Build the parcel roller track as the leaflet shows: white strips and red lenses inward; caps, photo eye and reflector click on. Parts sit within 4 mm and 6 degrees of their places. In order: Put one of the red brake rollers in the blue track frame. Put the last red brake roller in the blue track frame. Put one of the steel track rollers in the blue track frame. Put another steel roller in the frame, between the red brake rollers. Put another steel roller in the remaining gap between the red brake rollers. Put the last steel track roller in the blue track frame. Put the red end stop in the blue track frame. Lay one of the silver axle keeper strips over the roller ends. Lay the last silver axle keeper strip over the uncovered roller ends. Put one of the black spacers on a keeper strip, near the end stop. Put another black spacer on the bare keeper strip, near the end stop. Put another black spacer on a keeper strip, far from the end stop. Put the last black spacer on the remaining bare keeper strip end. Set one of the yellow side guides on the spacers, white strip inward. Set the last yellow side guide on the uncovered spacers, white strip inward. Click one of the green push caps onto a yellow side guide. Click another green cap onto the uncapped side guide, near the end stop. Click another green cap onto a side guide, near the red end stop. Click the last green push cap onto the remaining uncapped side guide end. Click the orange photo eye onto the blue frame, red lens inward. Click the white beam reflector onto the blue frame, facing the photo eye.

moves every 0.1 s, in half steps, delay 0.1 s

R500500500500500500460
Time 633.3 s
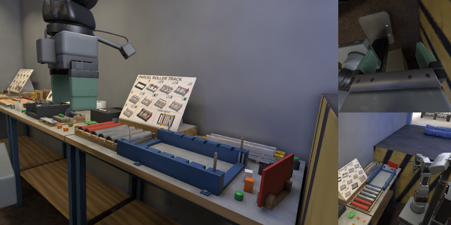C509 R459513338499600500569500427094e381443360

R492500513500500500460
R479498535500500500460
R460496565
R444494593
R434494610502500500460
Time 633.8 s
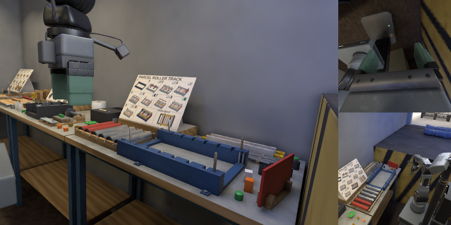C509 R455513345500600500569500427087e374442362

R427496617502500500466
R427496617
R426494619
R426494619502502502500
R426496619
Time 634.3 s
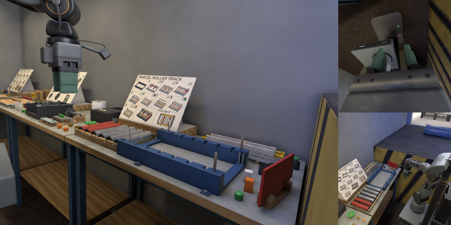C509 R433511380500600499568499427044e355444359

R426496619
R427496617
R427496617
R428496619
R428496621
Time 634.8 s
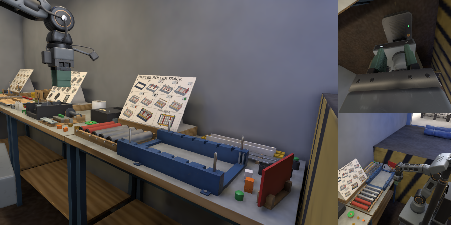C509 R414510412500600499568499427044e358444350

R426496621502502502500
R427498617
R432500611
R439504598
R450510580
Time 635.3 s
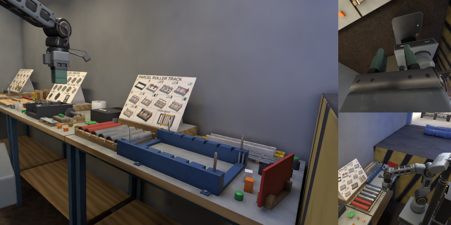C509 R395510443500600499567499426044e370442362

R466514556
R483516532
R494514513
hold
hold
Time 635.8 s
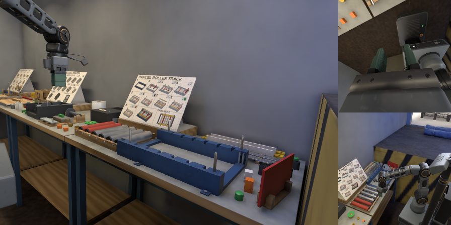C509 R388513453500600499567500426044e372443373

hold
B500500498
B501500492
B503500483
B504500474
B505500467
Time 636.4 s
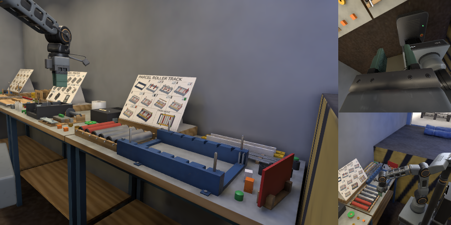C509 R391513453500600500566500424044e373443373

B506500460
R502500500 B508500453
B509500446
B509499440
B510499435
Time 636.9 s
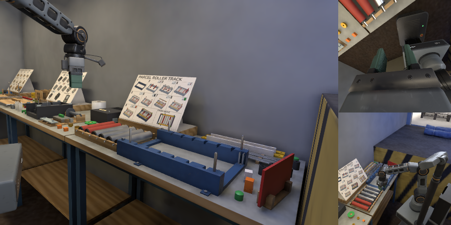C509 R410513449500600500553500415044e380443373

B511499432
B512499428
B512499423
R502500498 B513499420
B513499419
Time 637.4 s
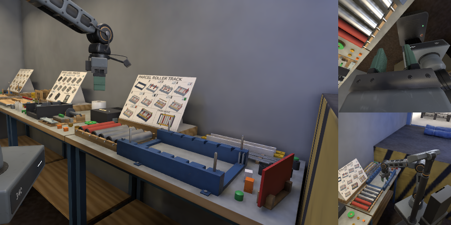C509 R436513437499600500531500405044e389443371

B513499419
B513499419
B513499419
B512499421
B512499423
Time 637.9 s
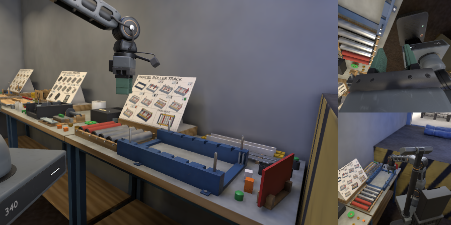C509 R464513414499600500500500400044e399443365

B512499427
R500500500 B511499431
B510499436
B509499441
B509499447
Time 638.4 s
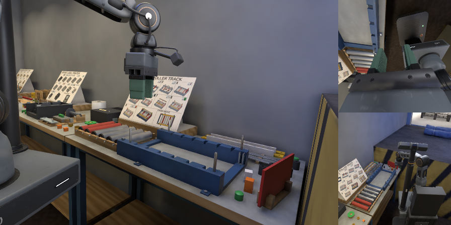C509 R484513383499600500470500405044e406443357

B508499453
B506499460
R500500502 B505499468
B504499475
B503499483
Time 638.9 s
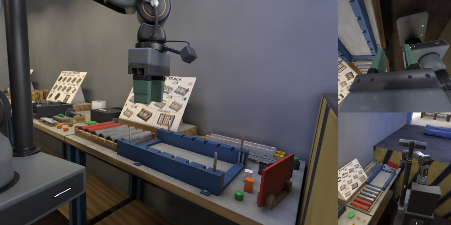C509 R490513364499600500454500411044e410443351

R498498502 B501499491
B504499498
B514499500
B527500502
B540500504
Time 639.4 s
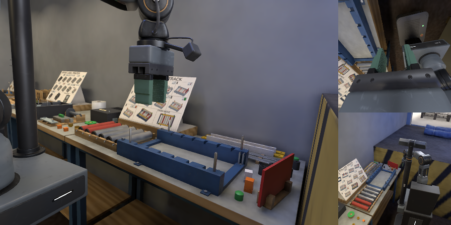C509 R492513360500600500451500413044e412443349

B550500505
B556500503
B558500503
B554500503
B547500503
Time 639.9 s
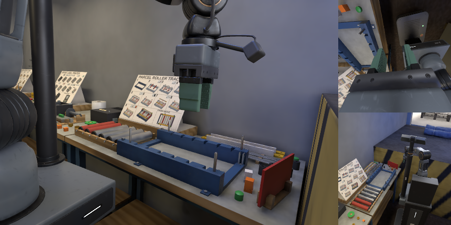C509 R517513345499600500450500413044e436443336

B537500503
B523500502
B510500503
B502500505
B501500509
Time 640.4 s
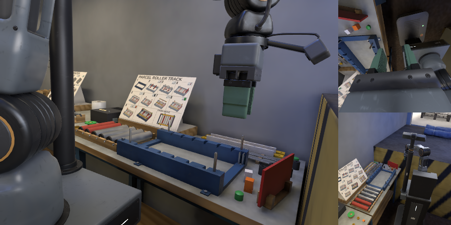C509 R532513338499600500451500413044e451443328

B502500516
B504501524
R500500502 B505501532
B506501539
B507501545
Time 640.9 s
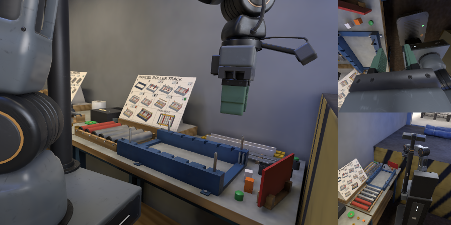C509 R533513346499600500458500409044e453443329

B508501551
B509501556
B509501562
B510501566
B511501570
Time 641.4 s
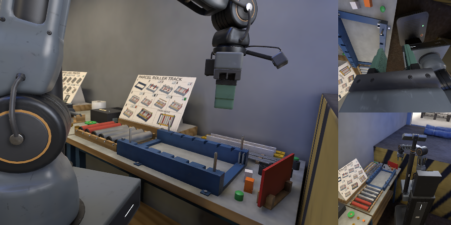C509 R533513365499600500477500403044e457443333

B512501574
R500500502 B512501577
B513501580
B513502582
B513502583
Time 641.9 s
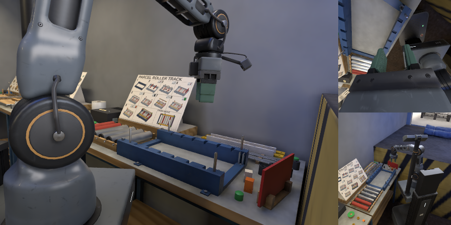C509 R525513392499600500506500400044e463443339

B513502582
B513502582
B513502581
B512502580
B512502578
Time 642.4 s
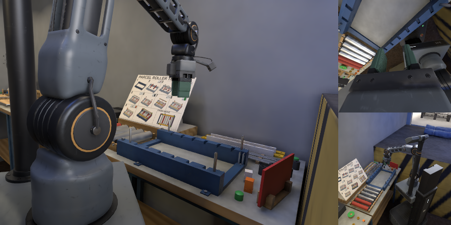C509 R509513417499600500537500407044e466443348

B512502574
B511501570
B510501567
B510501564
B509501560
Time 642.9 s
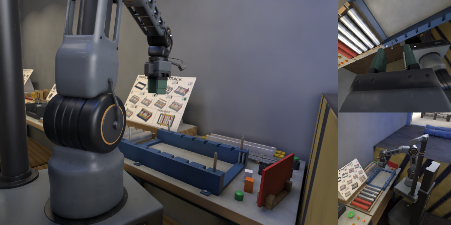C509 R488513435500600499562500421044e467443356

B508501554
R500500498 B507501548
B507501542
R502500500 B506501536
B504501529
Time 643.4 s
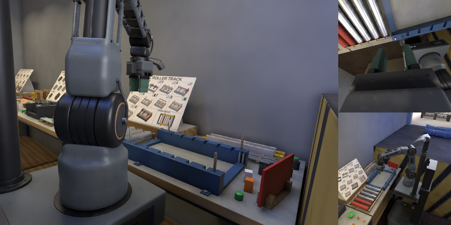C509 R471513443500600499576500435044e466443362

B503501522
B502501516
R502500500 B501501509
hold
hold
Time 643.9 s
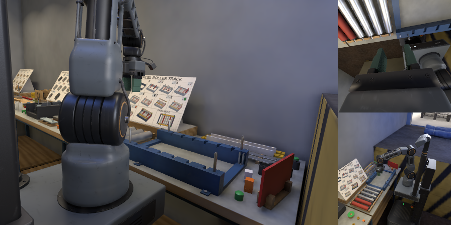C509 R464513445500600499581500441044e465443364

hold
R500504500 B500500500
R500518500e500518500
R500534500e500536500
R500546500e500544500
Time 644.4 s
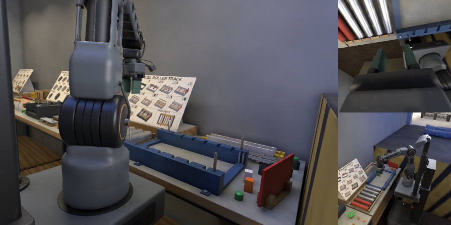C509 R464516445500600499581500441044e465444364

R500548500e500542502
R500546500e500542502
R500536500e500540498
R500520500e501534496
hold
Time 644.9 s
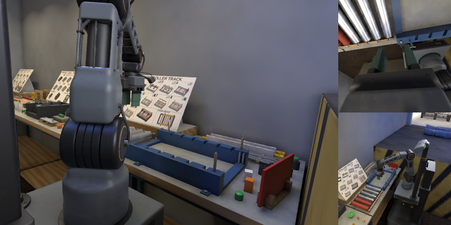C509 R464528445500600499581500441044e465456364

hold
hold
hold
R500502500
R491504509
R476508525502500500500
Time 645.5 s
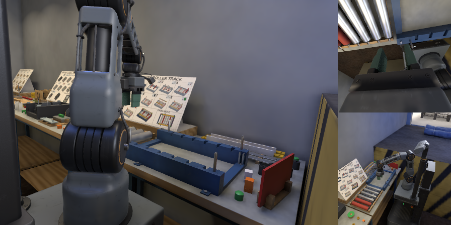C509 R464528445500600499581500441044e465458364

R455518548504500499500
R434528567505500497500
R420536581505500495500
R415538589507502495500
R414538591509502495500
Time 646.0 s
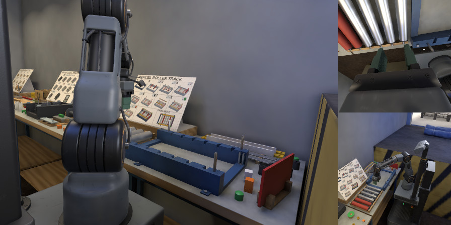C509 R450534460503600502581499441044e461462378

R414540591509500495500
R412540590509500495500
R412540592509500495500
R415542589509500495500
R421544584508500497500
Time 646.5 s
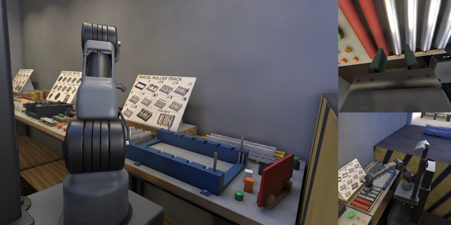C509 R426544485508599509580499441044e449477402

R433542571507500497500
R449538557
R468534540
R487528520504500501500
R497516508
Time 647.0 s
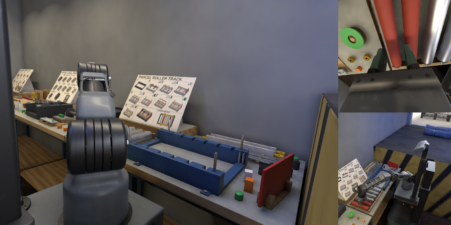C509 R410555503511599512580499440044e438503419

R500504502
R500502502500500500500
R502500500
hold
hold
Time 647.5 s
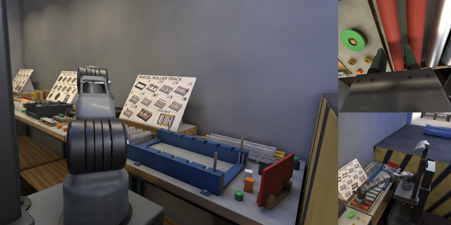C509 R410558504511598514580499440044e437504419

hold
R502516502
R503532507
R505542507
R505542505
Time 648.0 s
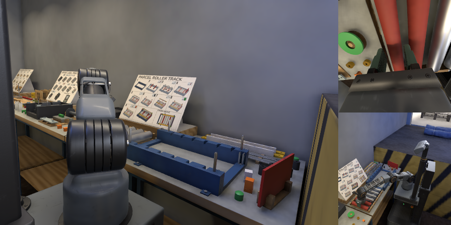C509 R410562505511598514580499440044e437506420

R503534505
R501526504500500500460
R502516502500500500460
R502508500500500500460
R502504500500500500460
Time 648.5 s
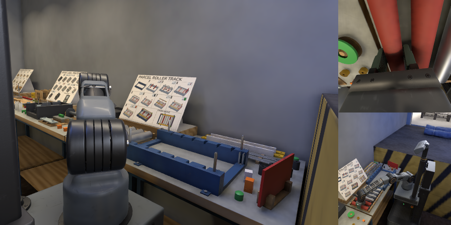C509 R411570506511598514580500440038e437509421

hold
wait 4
R500478500
R500452500
R503422496
R512408490
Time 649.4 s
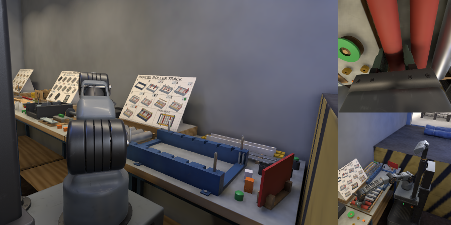C509 R411565506511599513580499440037e437508421

R534398475
R559400458
R581420441
R597448429500500500500
R606472422
